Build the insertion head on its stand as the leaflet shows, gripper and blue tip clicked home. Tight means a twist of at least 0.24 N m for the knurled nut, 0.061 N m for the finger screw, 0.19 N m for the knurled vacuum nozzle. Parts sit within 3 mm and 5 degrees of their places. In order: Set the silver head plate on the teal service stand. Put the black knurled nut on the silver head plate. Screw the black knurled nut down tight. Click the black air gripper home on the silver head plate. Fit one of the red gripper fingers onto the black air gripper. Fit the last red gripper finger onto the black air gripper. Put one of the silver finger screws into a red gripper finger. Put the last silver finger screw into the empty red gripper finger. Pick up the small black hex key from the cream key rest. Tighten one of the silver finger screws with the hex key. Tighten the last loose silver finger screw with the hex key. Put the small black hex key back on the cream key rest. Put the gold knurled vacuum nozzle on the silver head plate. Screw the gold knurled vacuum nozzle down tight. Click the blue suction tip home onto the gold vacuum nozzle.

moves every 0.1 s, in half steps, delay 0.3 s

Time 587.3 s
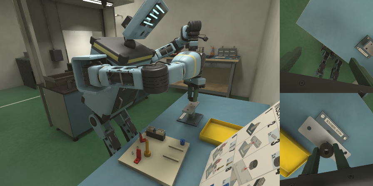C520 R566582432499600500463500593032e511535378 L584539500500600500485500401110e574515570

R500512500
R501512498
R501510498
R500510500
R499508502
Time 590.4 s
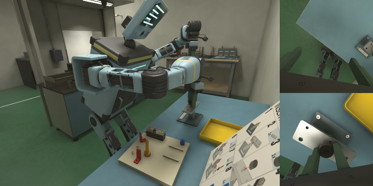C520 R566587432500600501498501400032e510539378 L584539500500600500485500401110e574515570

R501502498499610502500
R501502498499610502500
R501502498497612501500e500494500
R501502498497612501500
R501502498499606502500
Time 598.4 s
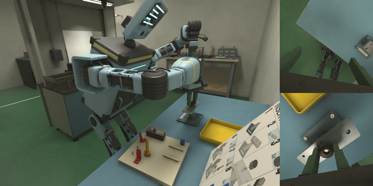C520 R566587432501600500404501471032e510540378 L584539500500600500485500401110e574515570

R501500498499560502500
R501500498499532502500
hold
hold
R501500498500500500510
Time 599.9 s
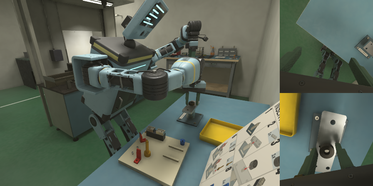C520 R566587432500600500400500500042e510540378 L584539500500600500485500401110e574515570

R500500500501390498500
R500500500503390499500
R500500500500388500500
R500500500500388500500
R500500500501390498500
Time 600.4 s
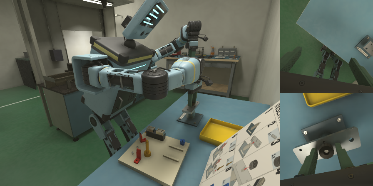C520 R566587432500600500449500414042e510540378 L584539500500600500485500401110e574515570

R500500500501390498500
R500500500500388500500
R499500502500388500500
R500500500500390500500
R500500500500390500500
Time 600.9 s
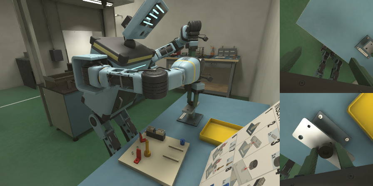C520 R566587432500600500550500414042e510539378 L584539500500600500485500401110e574515570

R500500500502388501500
R500500500503388499500
R500500500501390498500
R500500500500390500500
R500500500500390500500
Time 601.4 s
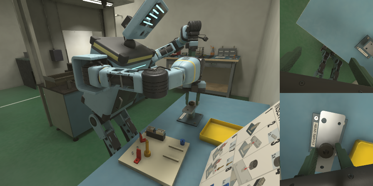C520 R566587432500600500600500501042e510539378 L584539500500600500485500401110e574515570

R500500500501388498500
R500500500501390498500
R500500500500390500500
R500500500500390500500
R500500500500394500500
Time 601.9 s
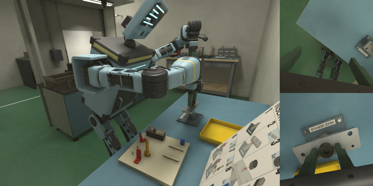C520 R566587432500600500549500587042e510538378 L584539500500600500485500401110e574515570

R500500500500414500500
R500500500500440500495
R500500500500470500500
R500500500500490500495
hold
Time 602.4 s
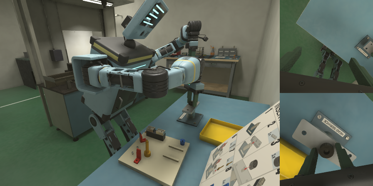C520 R566587432500600500466500594036e510538378 L584539500500600500485500401110e574515570

R501500498500502500495
hold
R501500498500506500500
R501500498500528500500
R501500498500556500500
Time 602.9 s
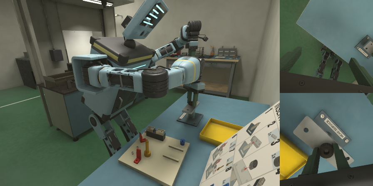C520 R566587432500600500462500592032e510538378 L584539500500600500485500401110e574515570

R501500498500584500500
R501500498500602500500e502494501
R501500498499610502500
R501500498499612502500
R501500498497612501500
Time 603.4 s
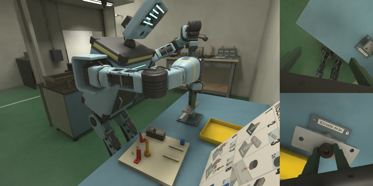C520 R566587432500600500520500598032e510538378 L584539500500600500485500401110e574515570

R501500498497612501500
R501500498497612501500
R501500498500612500500
R501500498500612500500
R501500498499612502500
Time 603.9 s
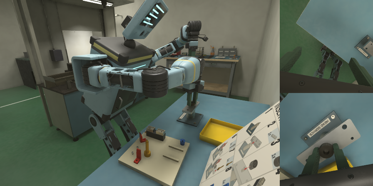C520 R566587432500600500595500531032e510538378 L584539500500600500485500401110e574515570

R501500498499612502500
R501500498499612502500
R501500498499612502500
R501500498499612502500
R501500498499612502500
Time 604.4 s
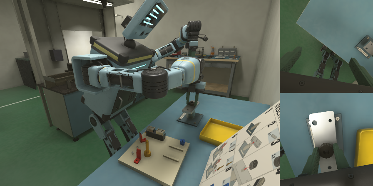C520 R566588432500600500574500433032e510539378 L584539500500600500485500401110e574515570

R501500498499612502500
R501500498499612502500
R501500498499610502500
R501500498499612502500
R501500498497612501500
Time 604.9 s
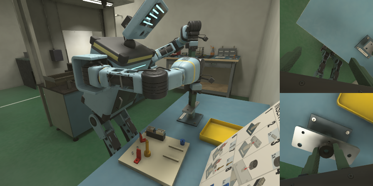C520 R566588432500600500478500402032e510539378 L584539500500600500485500401110e574515570

R501500498497612501500
R501500498499612502500
R501500498499610502500
R501500498499606502500
R501500498499586502500
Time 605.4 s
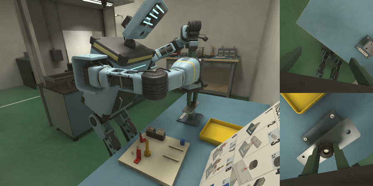C520 R566588432500600501404500471032e510540378 L584539500500600500485500401110e574515570

R501500498499560502500
R501500498499532502500
hold
hold
R501500498500500500510
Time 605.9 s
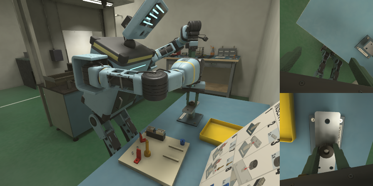C520 R566588432500600500407500538032e510541378 L584539500500600500485500401110e574515570

hold
hold
hold
R499500502499494502500
R500500500500472500500
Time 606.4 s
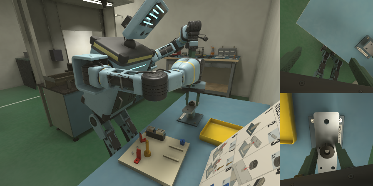C520 R566588432501600500408500539042e510541378 L584539500500600500485500401110e574515570

R500500500500444500500
R500500500500418500500
R500500500500398500500
R500500500501390498500
R500500500501390498500
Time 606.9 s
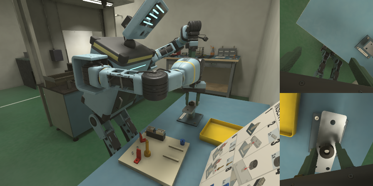C520 R566588432500600500400500500042e510540378 L584539500500600500485500401110e574515570

R500500500500390500500
R500500500500388500500
R500500500501388498500
R500500500501390498500
R500500500500390500500
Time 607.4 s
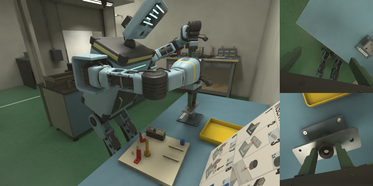C520 R566588432500600500450500413042e510540378 L584539500500600500485500401110e574515570

R500500500500388500500
R500500500502388501500
R500500500502390501500
R500500500501390498500
R500500500501388498500
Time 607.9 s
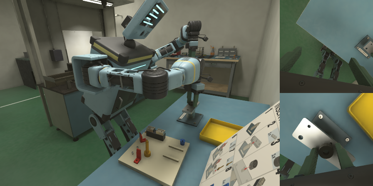C520 R566588432500600500551500414042e510539378 L584539500500600500485500401110e574515570

R500500500500388500500
R500500500500390500500
R500500500500390500500
R500500500501390498500
R500500500501390498500
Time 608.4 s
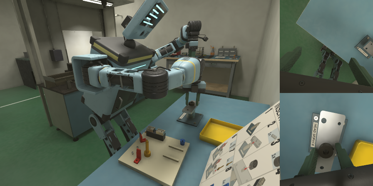C520 R566588432500600500600500501042e510539378 L584539500500600500485500401110e574515570

R500500500500388500500
R500500500500388500500
R500500500500390500500
R500500500500390500500
R500500500500394500500
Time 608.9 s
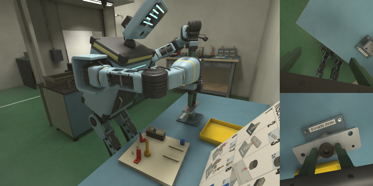C520 R566588432500600500548500587042e510538378 L584539500500600500485500401110e574515570

R500500500500414500500
R500500500500440500495
R500500500500470500500
R500500500500492500495
hold
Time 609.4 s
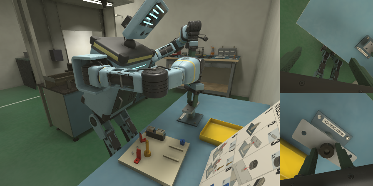C520 R566588432500600500466500594036e510538378 L584539500500600500485500401110e574515570

R501500498500500500495
hold
R501500498500504500500
R501500498500528500500
R501500498500558500500
R501500498500584500500
R501500498500602500500e500494500
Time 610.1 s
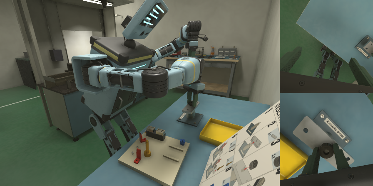C520 R566588432500600500465500594032e510538378 L584539500500600500485500401110e574515570

R501500498500610500500
R501500498499614502500
R501500498499614502500
R501500498500612500500
R501500498500612500500
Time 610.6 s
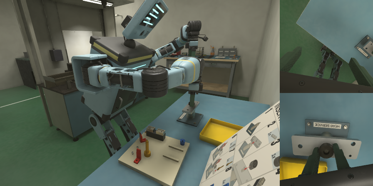C520 R566588432500600500549500587032e510538378 L584539500500600500485500401110e574514570

R501500498499612502500
R501500498499612502500
R501500498499614502500
R501500498499612502500
R501500498499612502500
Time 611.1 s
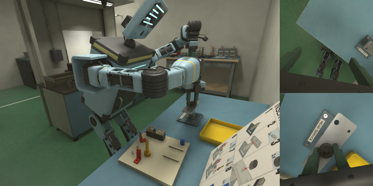C520 R566588432500600500600500500032e510539378 L584539500500600500485500401110e574514570

R501500498499612502500
R501500498499612502500
R501500498499612502500
R501500498499612502500
R501500498499614502500
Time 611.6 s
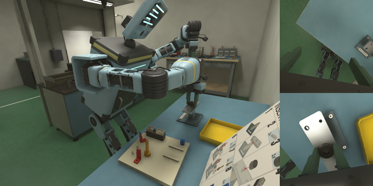C520 R566588432500600500550500413032e510539378 L584539500500600500485500401110e574514570

R501500498499614502500
R501500498499612502500
R501500498497612501500
R501500498497612501500
R501500498499612502500e502494501
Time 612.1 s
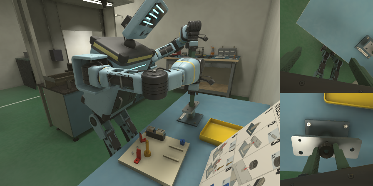C520 R566588432500600501449500414032e510540378 L584539500500600500485500401110e574514570

R501500498499612502500
R501500498499608502500
R501500498499586502500
R501500498499560502500
R501500498499532502500
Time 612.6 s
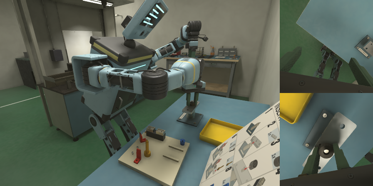C520 R566588432500600501400500501032e510540378 L584539500500600500485500401110e574515570

hold
hold
R501500498500500500510
hold
hold
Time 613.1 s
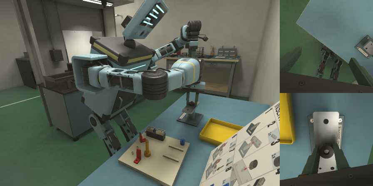C520 R566588432500600500408500538032e510540378 L584539500500600500485500401110e574515570

R500500500499500502500
R500500500499496502500
R500500500500472500500
R500500500501444498500
R500498500501418498500
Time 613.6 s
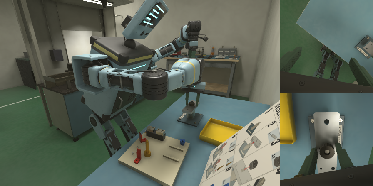C520 R566588432500600500408500538042e510540378 L584539500500600500485500401110e574515570

R500498500500398500500
R500500500500390500500
R499502502500390500500
R500500500500390500500
R500500500501388498500
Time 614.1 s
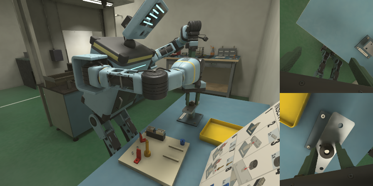C520 R566588432500600500405500469042e510540378 L584539500500600500485500401110e574515570

R500500500501388498500
R500500500500390500500
R500500500500390500500
R500500500500390500500
R500500500503388499500
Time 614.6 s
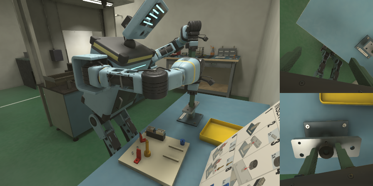C520 R566588432500600500480500402042e510539378 L584539500500600500485500401110e574515570

R500500500503388499500
R500500500500390500500
R500500500500390500500
R500500500501390498500
R500500500501390498500
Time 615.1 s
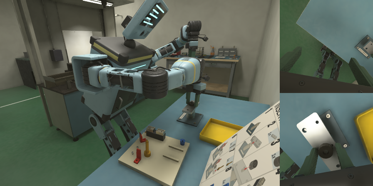C520 R566588432500600500575500434042e510539378 L584539500500600500485500401110e574515570

R500500500500390500500
R500500500500388500500
R500500500500388500500
R500500500501390498500
R500500500501390498500
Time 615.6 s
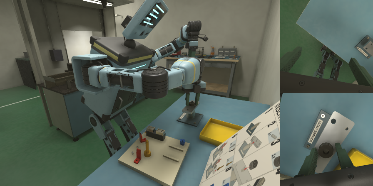C520 R566588432500600500595500532042e510538378 L584539500500600500485500401110e574515570

R500500500500388500500
R500500500500388500500
R500500500500394500500
R500500500500416500500
R500500500500442500495
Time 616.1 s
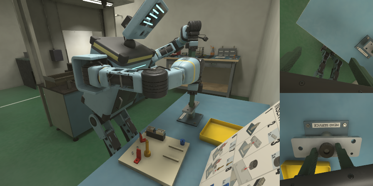C520 R566588432500600500519500598042e510538378 L584539500500600500485500401110e574515570

R500500500500470500500
R500500500500490500500
hold
hold
hold
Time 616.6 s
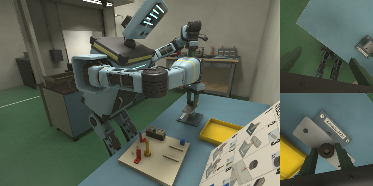C520 R566588432500600500462500592042e510538378 L584539500500600500485500401110e574515570

R500500500500500500495
hold
R501500498500500500495
hold
R501500498500506500495
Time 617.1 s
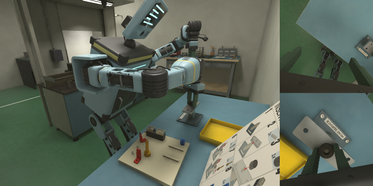C520 R566588432500600500462500592032e510538378 L584539500500600500485500401110e574515570

R501500498500530500500
R501500498500558500500
R501500498500586500500
R501500498499608502500
R501500498499616502500
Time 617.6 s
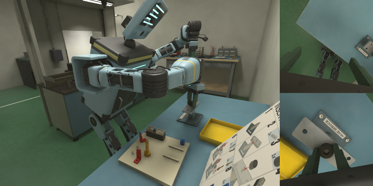C520 R566588432500600500476500597032e510538378 L584539500500600500485500401110e574515570

R501500498500616500500
R501500498498616499500
R501500498499616502500e500494500
R501500498499618502500
R501500498499618502500
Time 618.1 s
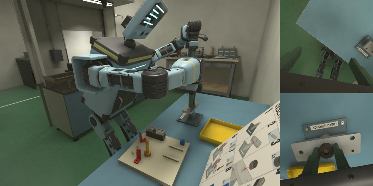C520 R566588432500600500570500572032e510539378 L584539500500600500485500401110e574515570

R501500498499616502500
R501500498499616502500
R501500498499616502500
R501500498499616502500
R501500498499616502500
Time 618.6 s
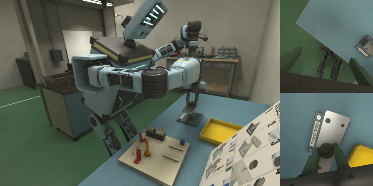C520 R566588432500600501596500471032e510539378 L584539500500600500485500401110e574515570

R501500498499612502500
R501500498499590502500
R501500498499566502500
R501500498500556500500
R501500498500554500500
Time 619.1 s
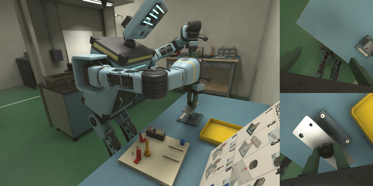C520 R566588432500600500521500402032e510539378 L584539500500600500485500401110e574515570

R500500500502552501505
R500500500502552501505
R498500499500554500500
R498500499499556502500
R501500498499558502505
